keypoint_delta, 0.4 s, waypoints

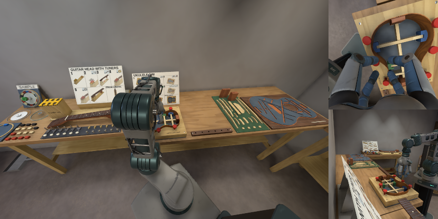R -56 544 487, 0 100 1, 79 -1 61, 41, tips 0 -30 157, 31 0 158, 0 30 157, -30 0 158. Base. Head -37 43. Camera 694, 0 68 73, 100 0 0

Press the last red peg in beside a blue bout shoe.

R462446570496500494503502500t500500500i499500499m500501500r500500499 B500500500
